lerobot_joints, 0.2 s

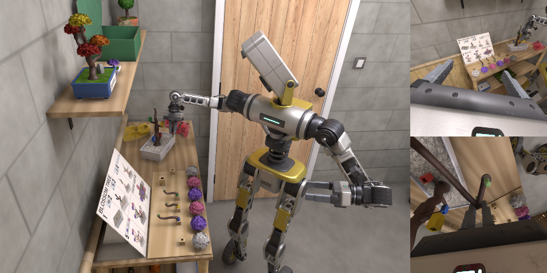R joints -53 37 75 98 -103 96 114, 111 -602 176, 24 12 -96, -41 91 1, 14. L joints -10 40 41 122 -58 87 -67, 326 275 384, 35 -92 -19, -91 -28 -31, 110. Torso joints 476. Base. Camera 1139 466 1034, -67 -54 -51, -64 77 3
{"right_j1.pos": -53.5, "right_j2.pos": 36.6, "right_j3.pos": 74.8, "right_j4.pos": 98.0, "right_j5.pos": -103.1, "right_j6.pos": 96.0, "right_j7.pos": 113.7, "right_grip.pos": 13, "left_j1.pos": -9.7, "left_j2.pos": 39.8, "left_j3.pos": 40.9, "left_j4.pos": 121.7, "left_j5.pos": -57.5, "left_j6.pos": 86.5, "left_j7.pos": -66.7, "left_grip.pos": 100, "t1.pos": 475.9, "forward.pos": 0.0, "left.pos": 0.0, "turn_left.pos": 0.0}

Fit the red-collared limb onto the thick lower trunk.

{"right_j1.pos": -53.4, "right_j2.pos": 40.9, "right_j3.pos": 77.2, "right_j4.pos": 85.3, "right_j5.pos": -104.1, "right_j6.pos": 94.6, "right_j7.pos": 112.0, "right_grip.pos": 0, "left_j1.pos": -9.6, "left_j2.pos": 39.8, "left_j3.pos": 40.8, "left_j4.pos": 121.7, "left_j5.pos": -57.6, "left_j6.pos": 86.5, "left_j7.pos": -66.7, "left_grip.pos": 100, "t1.pos": 475.9, "forward.pos": 0.0, "left.pos": 0.0, "turn_left.pos": 0.0}
